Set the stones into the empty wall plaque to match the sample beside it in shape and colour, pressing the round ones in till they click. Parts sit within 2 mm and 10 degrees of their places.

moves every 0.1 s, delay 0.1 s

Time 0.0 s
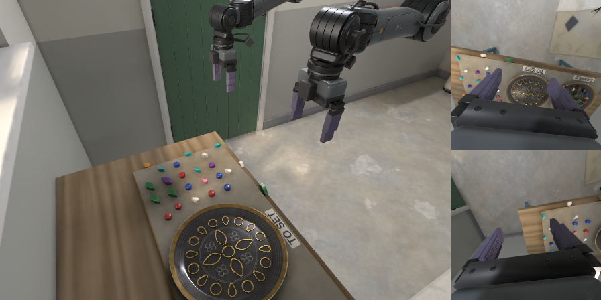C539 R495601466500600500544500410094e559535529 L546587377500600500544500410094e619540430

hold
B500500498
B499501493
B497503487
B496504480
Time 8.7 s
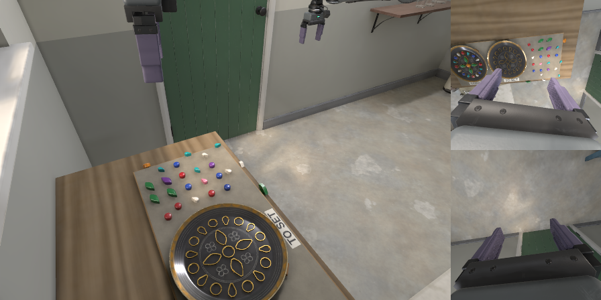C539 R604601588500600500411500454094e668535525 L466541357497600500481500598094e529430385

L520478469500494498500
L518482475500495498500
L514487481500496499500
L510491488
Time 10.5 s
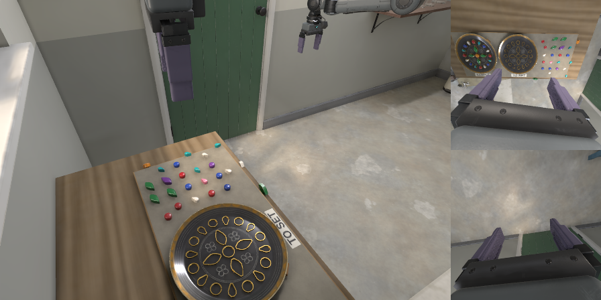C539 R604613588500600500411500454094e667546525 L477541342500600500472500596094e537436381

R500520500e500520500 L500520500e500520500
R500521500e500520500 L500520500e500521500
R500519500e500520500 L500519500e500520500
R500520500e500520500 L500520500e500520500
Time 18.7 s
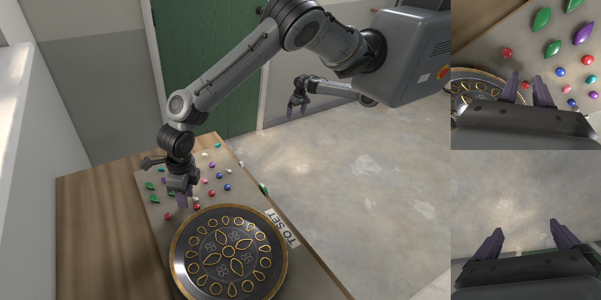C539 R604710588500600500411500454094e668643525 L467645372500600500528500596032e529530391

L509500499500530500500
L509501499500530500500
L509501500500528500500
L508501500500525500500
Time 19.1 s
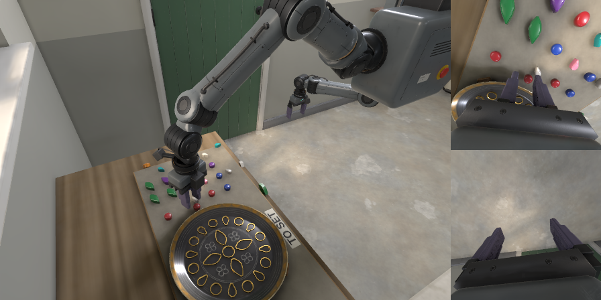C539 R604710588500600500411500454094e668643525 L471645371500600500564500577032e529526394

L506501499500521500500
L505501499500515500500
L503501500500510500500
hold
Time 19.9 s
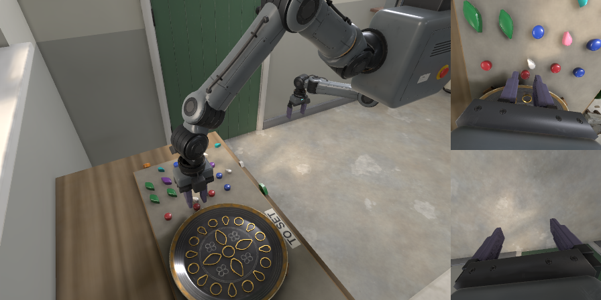C539 R604710588500600500411500454094e668643525 L474646371500600500590500545032e529524397

L499513500
L500508500
L500504500
hold
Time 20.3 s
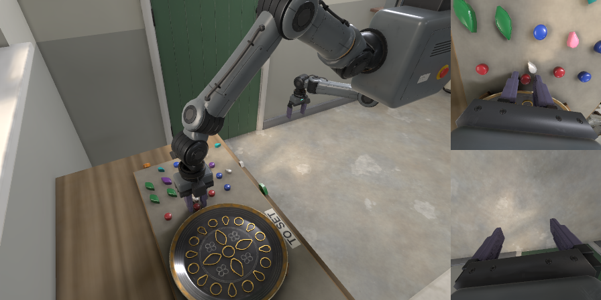C539 R604710588500600500411500454094e668643525 L474651371500600500589500545032e527527396

L500500499
hold
hold
hold
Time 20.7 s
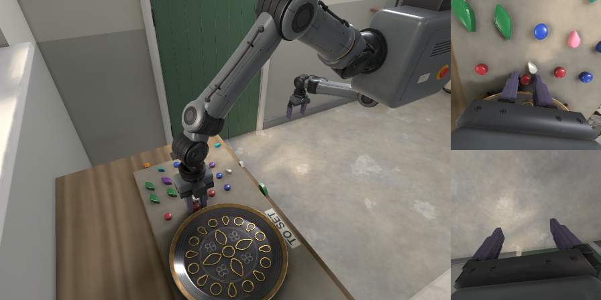C539 R604710588500600500411500454094e668643525 L474651371500600500589500545032e527527396

L500500500500500500486
hold
hold
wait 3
L500496500
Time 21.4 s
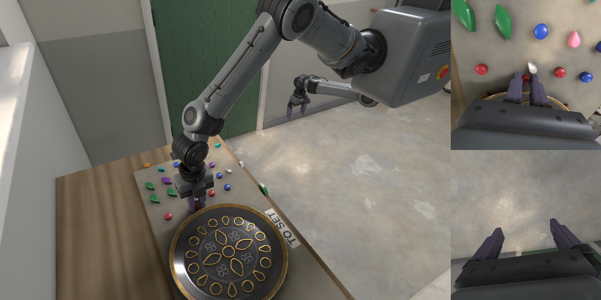C539 R604710588500600500411500454094e668643525 L474651371500600500589500545020e527527396

L500487500
L504480495500501500497
L512477485
L520483476
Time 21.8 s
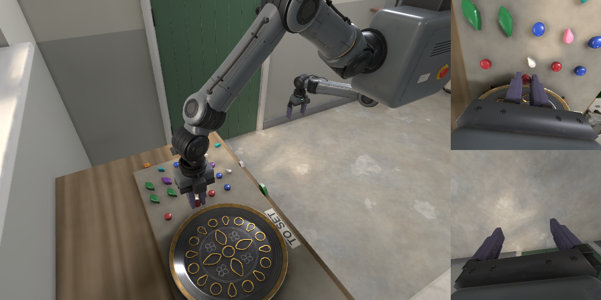C539 R603710588500600500411500454094e668643525 L476645369500600500590500544020e529524397

L525495470e515495487
L523506473e510503486
L515512483
L507511492
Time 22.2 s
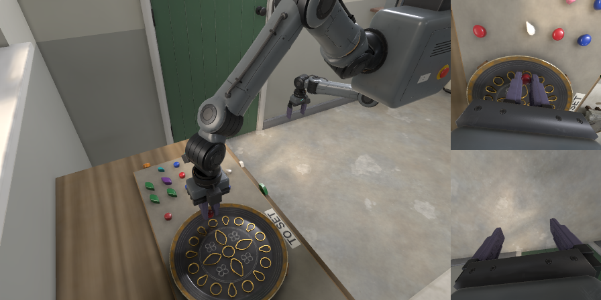C539 R604710588500600500411500454094e668643525 L484643359500600500590500544020e535521393

L502506498
L500501499
hold
hold
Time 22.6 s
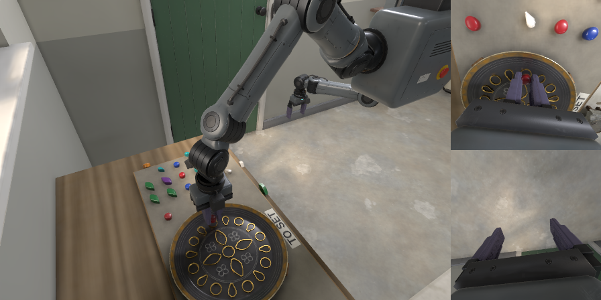C539 R604710588500600500411500454094e668643525 L486646357500600500590500544020e534523391

hold
L499505501500500500490
L499510501500500500490
L500510501500500500490
L500507500
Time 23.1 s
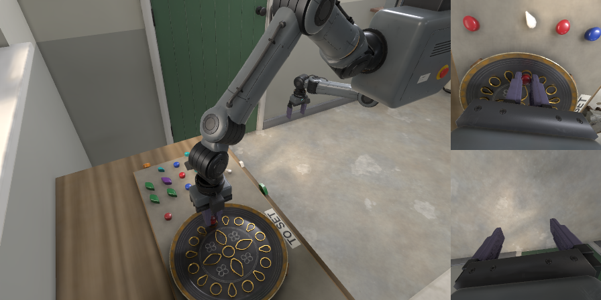C539 R604710588500600500411500454094e668643525 L486648357500600500590500544020e533524391

L500505500
L500505500
hold
hold
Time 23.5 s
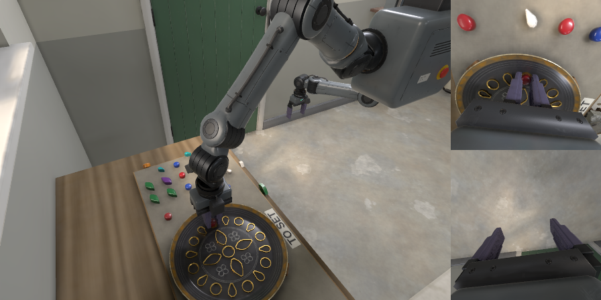C539 R603710588500600500411500454094e668643525 L486651357500600500590500544019e533526391

hold
hold
L500500500
hold
hold
hold
L500500500500500500511
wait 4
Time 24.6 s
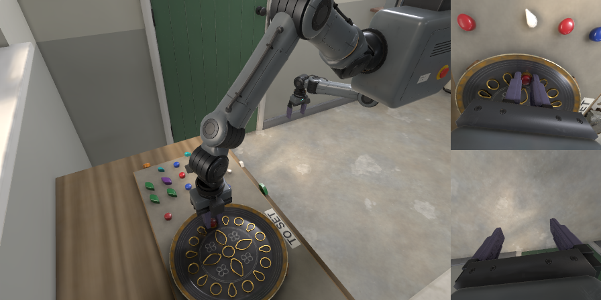C539 R604710588500600500411500454094e668643525 L486651357500600500590500544029e533526391

hold
L500499500
L500495500
L499492499
L494492497
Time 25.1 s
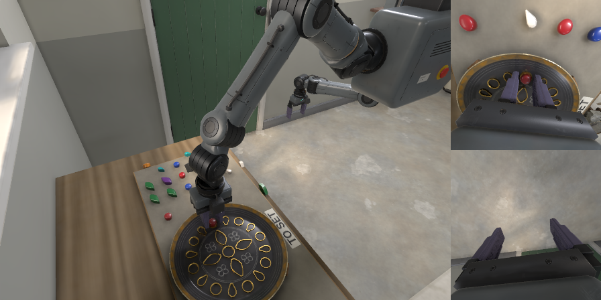C539 R604710588500600500411500454094e668643525 L486650357500600500590500544030e533525391

L490495496
L490499496
L492503497
L496507498
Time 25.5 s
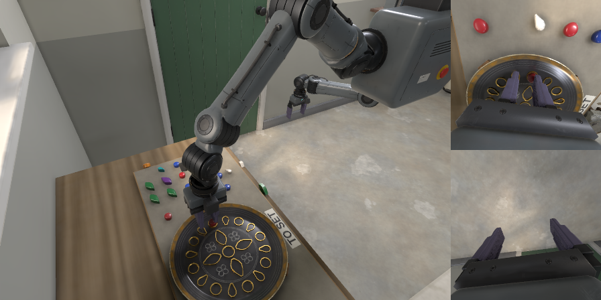C539 R603710588500600500411500454094e668643525 L482648355500600500590500544030e532526391

L500509500
L501510500
L501509500
L501502500
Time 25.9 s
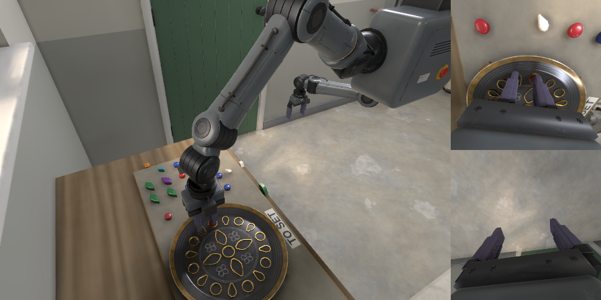C539 R603710588500600500411500454094e668643525 L482649355501600501590499544031e531527391

L501497500
hold
L499497500
hold
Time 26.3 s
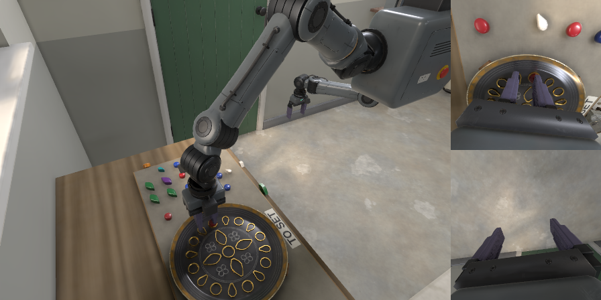C539 R604710588500600500411500454094e668643525 L482648355500600500590500544030e531527391

hold
L500495501
L499489503
L494488512500498500500
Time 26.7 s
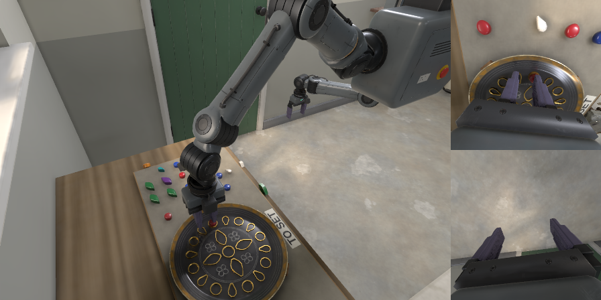C539 R604710588500600500411500454094e668643525 L482646355500600500590500544030e532526392

L490490523500497500500
L486494532500496500500
L483497538500495500500
L481499541500495500500
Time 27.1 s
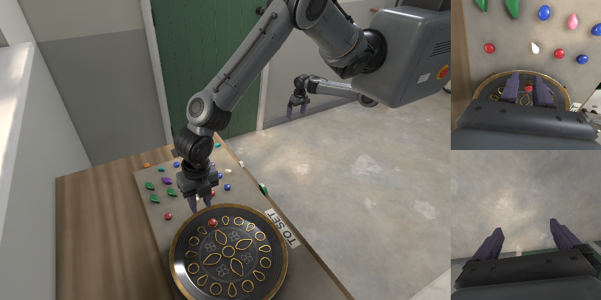C539 R604710588500600500411500454094e668643525 L477643366500600500587500548030e532522395

L480499543500495500500
L480500544501495500500e492503507
L480500544501495500500e491505507
L480500544500495500500e489505510
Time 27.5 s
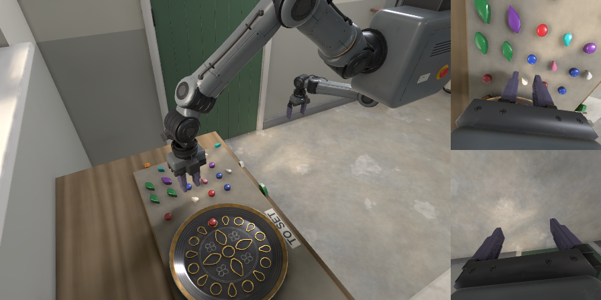C539 R603710588500600500411500454094e668643525 L468642385500600501583500555030e528522400

L480500544500494500500
L480501544500494500500
L481501541500495500500
L484503536500496500500
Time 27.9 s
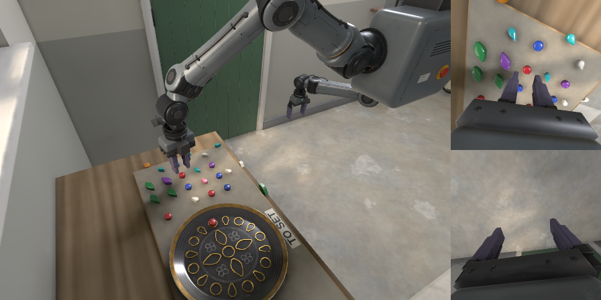C539 R603710588500600500411500454094e668643525 L459642405500600500578500562030e523524404

L487505529500497500500
L491508520500498500500
L494508512500498500500
L497505506
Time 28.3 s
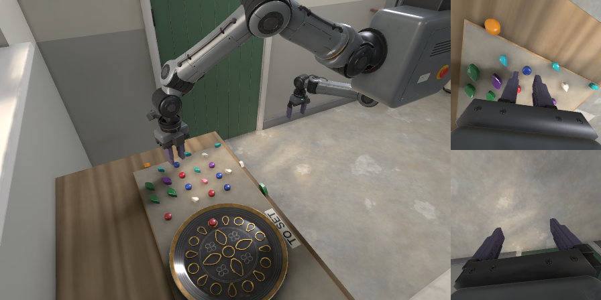C539 R603710588500600500411500454094e668643525 L454645416500600500576500565030e518529409

hold
hold
hold
L500507500
L499513500
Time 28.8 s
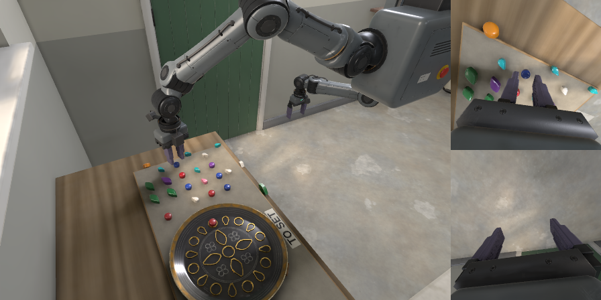C539 R604710588500600500411500454094e668643525 L453646417500600500575500566030e517530409

L499513500
L500509500
L500505500
hold
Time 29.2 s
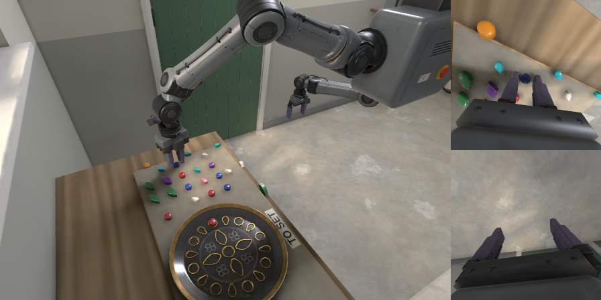C539 R604710588500600500411500454094e668643525 L453651417500600500575500566030e515534409

hold
L500500500500500500487
hold
hold
hold
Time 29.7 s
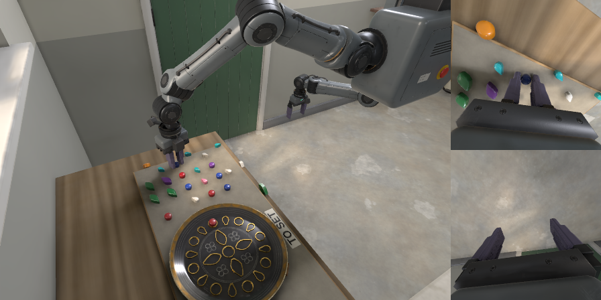C539 R604710588500600500411500454094e668643525 L453651417500600500575500566020e515534409

L500499500
L500493500
L501486499500500500497
L505481492500498500500
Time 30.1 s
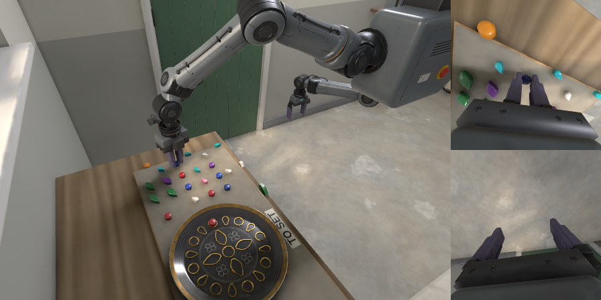C539 R604710588500600500411500454094e668643525 L453649417500600500575500566020e516533409

L512480484500496500500
L520484473500495500500
L527491464500494500500
L531497458500493500500
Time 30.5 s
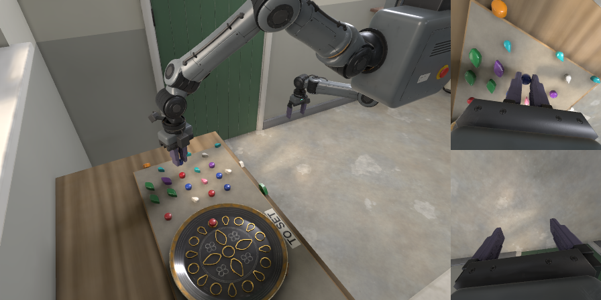C539 R603710588500600500411500454094e668643525 L460642408500600500571500570020e522525406

L532500456500493500500
L532500456500493500500
L532500456500493499500
L533500456500493499500
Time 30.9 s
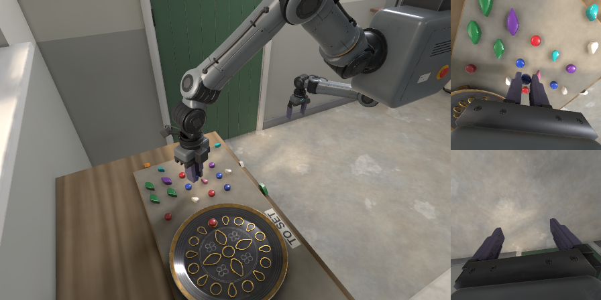C539 R604710588500600500411500454094e668643525 L472641391499600500564500577020e531519398

L533500456500493500500e522495482
L533500456500493500500
L532500455500492500500
L532500455500492500500
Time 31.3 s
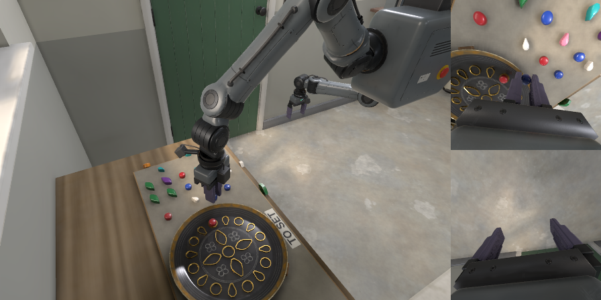C539 R604710588500600500411500454094e668643525 L489642369500600500554500584020e540517391

L532500456500493500500
L532500456500493500500
L533500456500493500500
L532500457500493500500
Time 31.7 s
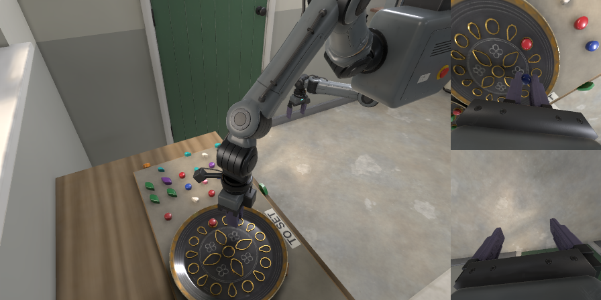C539 R604710588500600500411500454094e668643525 L503642350500600501544500590020e548517385

L530501459499493500500e516507485
L527505464499494499500
L522508471500495500500
L514509481500497500500
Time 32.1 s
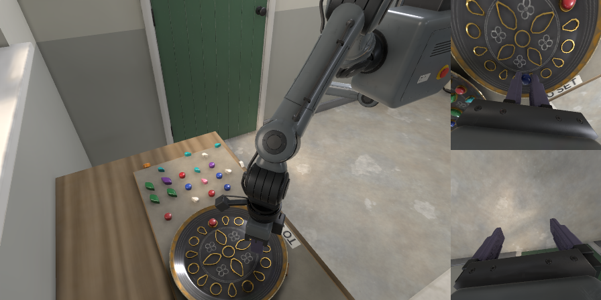C539 R604710588500600500411500454094e668643525 L516643333500600500535500594020e555520379

L508509489500498500500
L503506495
L501502498
hold
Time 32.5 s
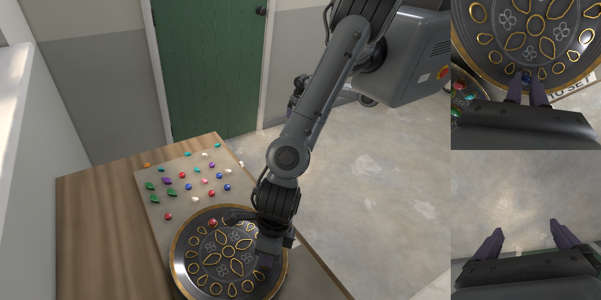C539 R604710588500600500411500454094e668643525 L519646328500600500533500595020e556524375

hold
L500505500500500500490
L500509500500500500490
L500509500500500500490
L500507500
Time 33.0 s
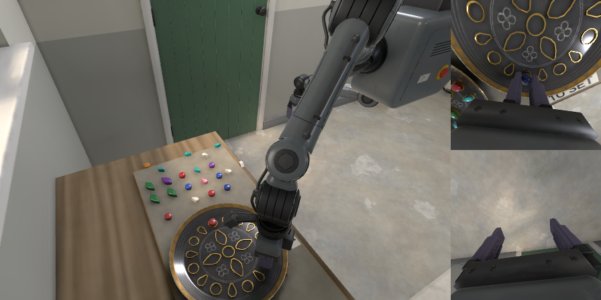C539 R604710588500600500411500454094e668643525 L519648328500600501533500595020e555525375

L500506500
L500505500
L500503500
hold
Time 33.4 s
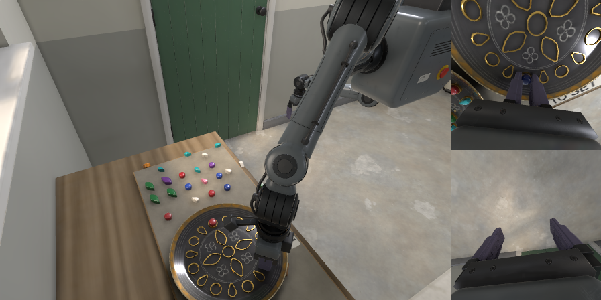C539 R603710588500600500411500454094e668643525 L519650328500600501533500595019e555526374

hold
hold
hold
L501500500
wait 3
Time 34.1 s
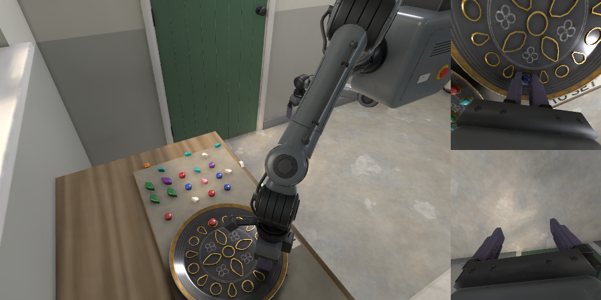C539 R603710588500600500411500454094e668643525 L519650328500600500533500595019e555526374

L500500500500500500511
hold
hold
hold
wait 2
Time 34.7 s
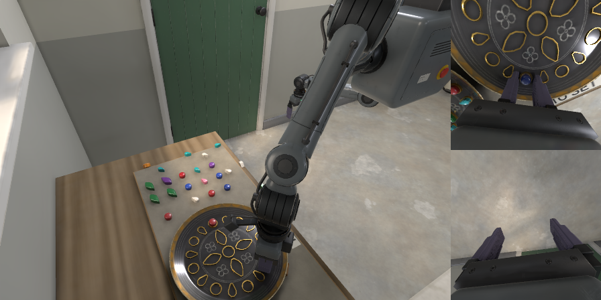C539 R604710588500600500411500454094e668643525 L519650328500600500533500595030e555526374

L500499500
L500496500
L500493502
L502493507
L504495511
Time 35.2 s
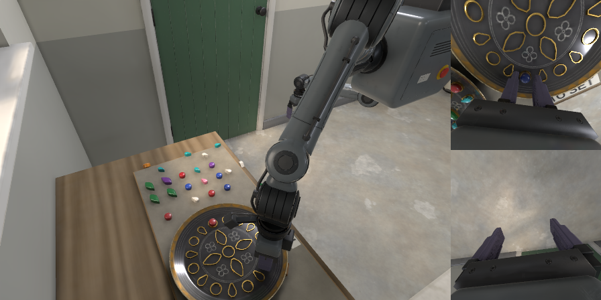C539 R604710588500600500411500454094e668643525 L519648329499600500533500595030e555525375

L504499510
L503503507
L501507504
L500509501
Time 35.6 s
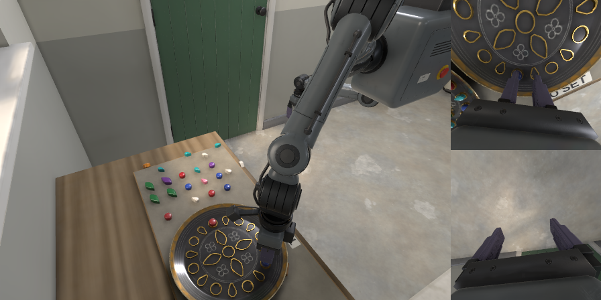C539 R604710588500600500411500454094e668643525 L520648333499600500533500595030e556522376

L500510501
hold
L500502501
L500498501
